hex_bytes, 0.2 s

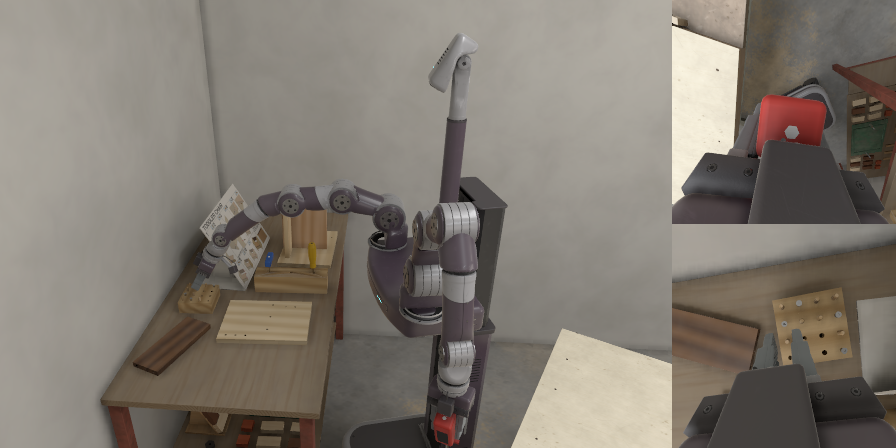R -490 1029 1565, -49 87 2, 5 0 100, 21. L 256 979 884, 0 100 -1, -87 0 49, 46. Base. Camera 1908, 0 45 89, 100 0 0

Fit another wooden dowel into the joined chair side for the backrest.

7F380180C800800800C618008008008008008009E7800800800
